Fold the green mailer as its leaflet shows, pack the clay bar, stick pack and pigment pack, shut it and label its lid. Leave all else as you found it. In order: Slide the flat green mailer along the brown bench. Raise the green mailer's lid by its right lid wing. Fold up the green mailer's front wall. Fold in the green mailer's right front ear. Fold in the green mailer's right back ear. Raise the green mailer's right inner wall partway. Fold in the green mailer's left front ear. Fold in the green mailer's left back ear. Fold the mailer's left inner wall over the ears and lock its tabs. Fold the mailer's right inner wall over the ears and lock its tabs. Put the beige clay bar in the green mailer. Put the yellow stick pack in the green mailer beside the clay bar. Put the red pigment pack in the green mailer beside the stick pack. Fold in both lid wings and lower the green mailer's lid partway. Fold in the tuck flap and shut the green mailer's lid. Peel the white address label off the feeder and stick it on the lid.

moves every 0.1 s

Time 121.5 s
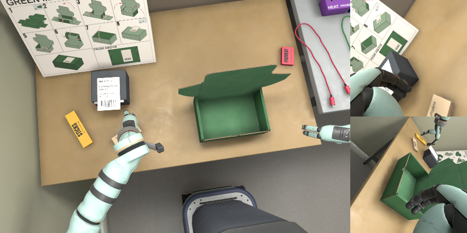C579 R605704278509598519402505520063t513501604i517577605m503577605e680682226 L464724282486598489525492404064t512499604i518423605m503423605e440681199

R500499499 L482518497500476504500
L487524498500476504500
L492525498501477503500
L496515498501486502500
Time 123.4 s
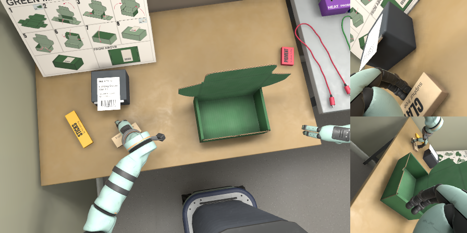C579 R605704278509598519402505520063t513501604i517577605m503577605e680682226 L458744281486598484558495419051t512493605i518429605m504429605e448692201

Lm500505500
Lt500496500i500505500m500505500
Lt500496500i500505500m500505500
Lt500496500i500505500m500505500
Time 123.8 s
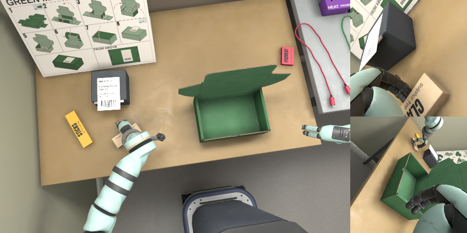C579 R605704278509598519402505520063t513501604i517577605m503577605e680682226 L458744281486598484558495419040t513488605i517434605m504435605e448692201

Lt500496500i500505500m500505500
Lt500501500i500505500m499500500
Li500502500m500499500
Lt500494499m500502499
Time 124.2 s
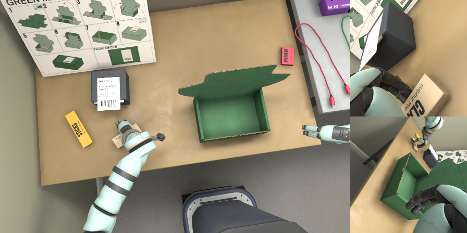C579 R605704278509598519402505520063t513501604i517577605m503577605e680682226 L458744281486598484558495419040t513489605i517437605m503436605e448692201

Lt501488498i500504499m500504499
Lt501484498i500507499m500506499
Lt501486498i500508499m500505499
Lt501486498i500509499m500506499
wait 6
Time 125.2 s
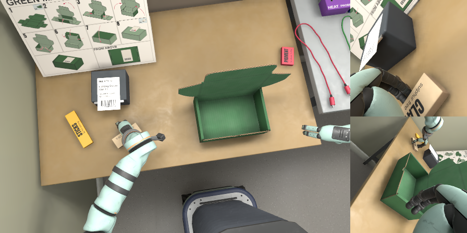C579 R605704278509598519402505520063t513501604i517577605m503577605e680682226 L458744281486598484558495419036t513486604i517437605m503437605e448692201

L500495499
L500490499
L500482499
L500475499
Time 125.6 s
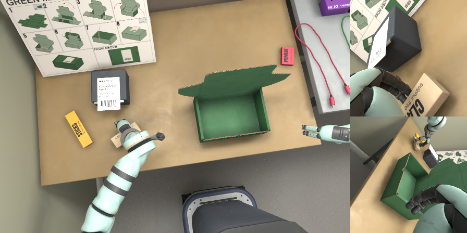C579 R605704278509598519402505520063t513501604i517577605m503577605e680682226 L458739281486598484558495419036t513486604i517437605m503437605e447690201

L501477499
L500488499
hold
hold
hold
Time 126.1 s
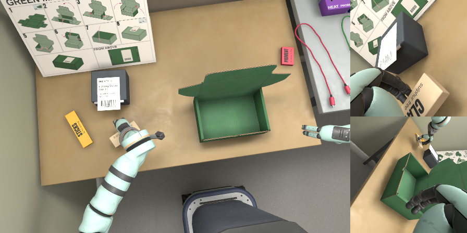C579 R605704278509598519402505520063t513501604i517577605m503577605e680682226 L458735281486598484558495419036t513486604i517437606m503437605e446689201

hold
hold
L500498498
hold
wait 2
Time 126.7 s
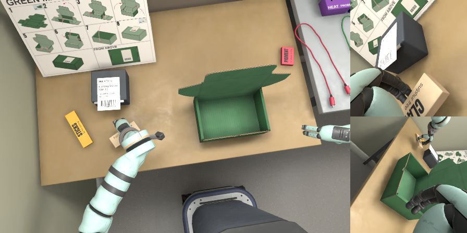C579 R605704278509598519402505520063t513501604i517577605m503577605e680682226 L458735281486598484558495419036t513486604i517437606m503437605e446689201

L506483499500511500500t500486497i500509498
L512469499500522500500
L517469499500526500500
L523475500500526500500
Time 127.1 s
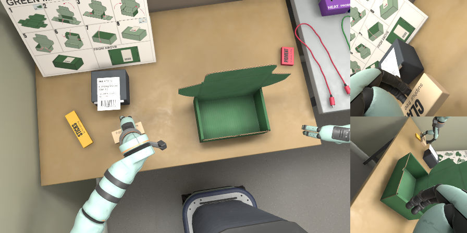C579 R605704278509598519402505520063t513501604i517577605m503577605e680682226 L464724281481598489530495405036t512486604i518438605m503437605e442684199

L529484503500526499500
L534492505500526499500
L537495505500526500500
L538496505500526500500
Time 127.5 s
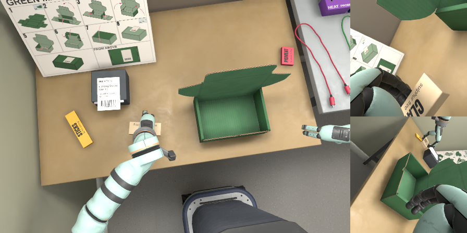C579 R605704278509598519402505520063t513501604i517577605m503577605e680682226 L479721284478597497490494401036t512486604i518438605m503437605e442682201

L538496505500525499500
L537495504500525499500
L537495504500526499500
L537496505500526499500
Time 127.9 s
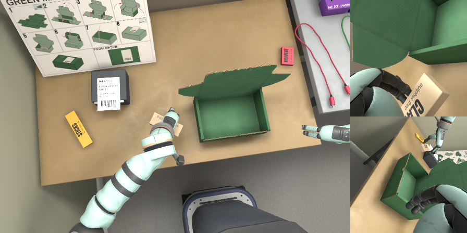C579 R605704278509598519402505520063t513501604i517577605m503577605e680682226 L496720287479598505453494412036t512486604i518438605m503437605e446683207

L536496505500525500500
L537496505500526500500
L537497505500526499500
L536497505500525499500
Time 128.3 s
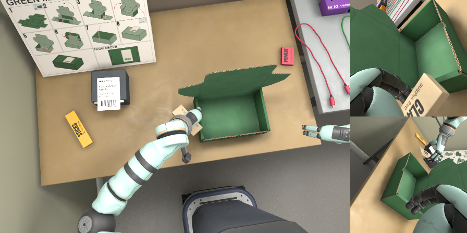C579 R605704278509598519402505520063t513501604i517577605m503577605e680682226 L512719290482598512422494437036t512486604i518438605m503437605e452683216

L535499506500525499500
L535500507500526499500
L535501507501526500500
L534502507501525500500
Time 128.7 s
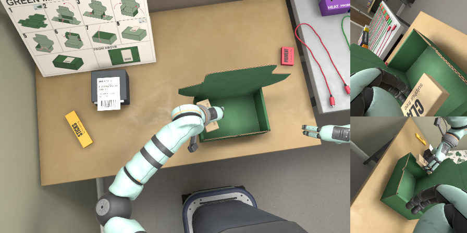C579 R605704278509598519402505520063t513501604i517577605m503577605e680682226 L528720294489598518404494472036t512486604i518438605m503437605e462683225

L525510505500518500500
L514519503500511500500
L505528501
L500533499
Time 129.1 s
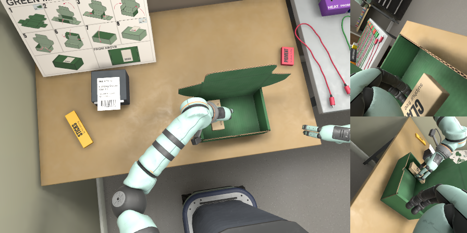C579 R606704278509598519402505520063t513501604i517577605m503577605e680682226 L534730296492598519401494487036t512486604i518438605m503437605e470687229

L498531499
L498526499
L498521499
L499516498
